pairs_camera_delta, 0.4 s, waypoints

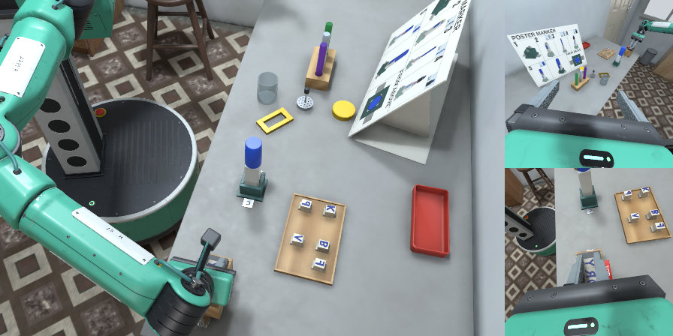R -73 175 886, 15 -11 98, 97 20 -13, 20. L 50 -685 1157, 31 95 -10, -94 29 -16, 110. Base. Camera 931, 1 -56 -83

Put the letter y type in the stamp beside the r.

R: position x=+0 y=+0 z=+0 rotation rx=-0.5 ry=-0.1 rz=+0.1 grip=+16 | L: position x=+0 y=+0 z=+0 rotation rx=+0.0 ry=+0.1 rz=-0.1 | base forward=+0 left=+0 turn_left=+0.0
